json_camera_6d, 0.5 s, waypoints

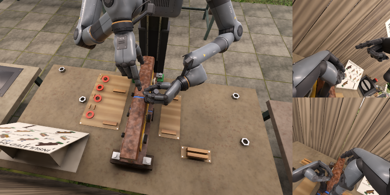R -26 -82 510, 28 55 78, -16 83 -53, 71, tips 16 -13 122, 29 105 124, 6 44 75, -13 40 67. L 3 -22 588, -98 -6 18, 14 -85 50, 0, tips 17 -40 121, 24 -56 125, 6 -52 123, -14 -43 56. Base. Camera 795, 0 -51 -86
{"right": {"position": [-0.026, -0.082, 0.510], "rotation": [0.946, -0.025, -0.322, -0.159, 0.833, -0.530], "gripper": 0.071, "thumb": [0.016, -0.013, 0.122], "index": [0.029, 0.105, 0.124], "middle": [0.006, 0.044, 0.075], "ring": [-0.013, 0.040, 0.067]}, "left": {"position": [0.003, -0.022, 0.588], "rotation": [-0.127, -0.521, -0.844, 0.144, -0.851, 0.504], "gripper": 0.000, "thumb": [0.017, -0.040, 0.121], "index": [0.024, -0.056, 0.125], "middle": [0.006, -0.052, 0.123], "ring": [-0.014, -0.043, 0.056]}, "base": [0.000, 0.000, 0.000]}

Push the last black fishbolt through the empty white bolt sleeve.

{"right": {"position": [-0.026, -0.082, 0.509], "rotation": [0.946, -0.025, -0.322, -0.158, 0.833, -0.530], "gripper": 0.071, "thumb": [0.016, -0.013, 0.122], "index": [0.029, 0.105, 0.123], "middle": [0.006, 0.044, 0.075], "ring": [-0.013, 0.040, 0.067]}, "left": {"position": [0.002, -0.022, 0.588], "rotation": [-0.126, -0.521, -0.844, 0.143, -0.851, 0.504], "gripper": 0.000, "thumb": [0.020, -0.064, 0.110], "index": [0.023, -0.042, 0.119], "middle": [0.006, -0.041, 0.117], "ring": [-0.014, -0.042, 0.059]}, "base": [0.000, 0.000, 0.000]}
